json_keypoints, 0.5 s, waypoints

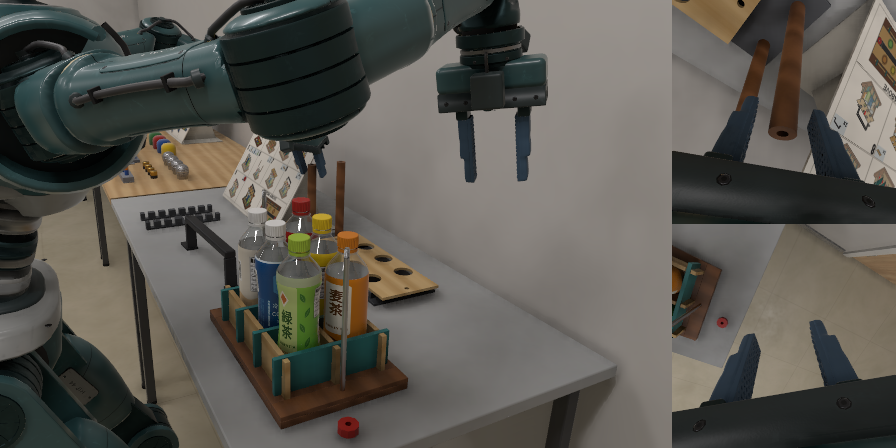R 488 -389 1112, 16 -6 -99, 64 -75 15, 46. L 604 351 929, 38 22 -90, -51 86 0, 46. Base. Camera 37 -857 1262, 44 83 -33, 89 -46 2
{"right": {"points": [468.7, -381.2, 1230.4, 466.8, -363.8, 1107.2, 509.2, -413.2, 1117.1]}, "left": {"points": [558.6, 324.4, 1037.1, 587.5, 379.6, 929.4, 621.0, 323.0, 929.5]}, "base": [0.0, 0.0, 0.000]}

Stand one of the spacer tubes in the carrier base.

{"right": {"points": [468.8, -381.4, 1230.3, 466.9, -364.0, 1107.1, 509.3, -413.4, 1117.1]}, "left": {"points": [558.3, 323.5, 1037.3, 598.5, 359.3, 929.6, 608.7, 342.1, 929.5]}, "base": [-0.2, -0.1, 0.000]}
